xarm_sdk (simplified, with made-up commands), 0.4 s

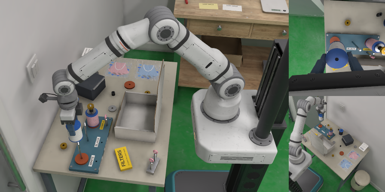R 645 161 216, 0 0 -100, 1 -100 0, 54. Base. Camera 361 985 1182, 1 -72 -70, -100 -2 0
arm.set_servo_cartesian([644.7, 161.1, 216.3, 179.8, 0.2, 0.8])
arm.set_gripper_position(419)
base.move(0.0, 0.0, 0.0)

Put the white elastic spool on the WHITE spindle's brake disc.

arm.set_servo_cartesian([638.4, 172.7, 205.4, 179.8, 0.3, 0.8])
arm.set_gripper_position(347)
